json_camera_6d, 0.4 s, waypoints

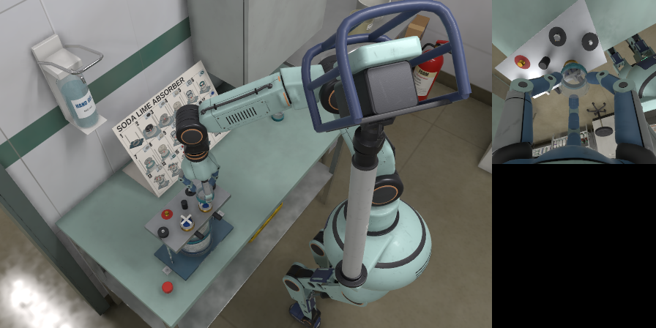R -117 69 1185, 4 64 77, 99 10 -13, 42, tips 0 -29 146, 25 15 146, -25 14 146. Base. Camera 1283, 0 -60 -80
{"arm": {"position": [-0.117, 0.069, 1.185], "rotation": [0.157, -0.766, 0.623, 0.987, 0.095, -0.132], "gripper": 0.042, "thumb": [0.000, -0.029, 0.146], "index": [0.025, 0.015, 0.146], "middle": [-0.025, 0.014, 0.146]}, "base": [0.000, 0.000, 0.000]}

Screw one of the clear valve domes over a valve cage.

{"arm": {"position": [-0.123, 0.081, 1.184], "rotation": [0.160, -0.762, 0.628, 0.986, 0.099, -0.132], "gripper": 0.027, "thumb": [0.000, -0.013, 0.140], "index": [0.006, 0.004, 0.137], "middle": [-0.005, 0.001, 0.137]}, "base": [0.000, 0.000, 0.000]}
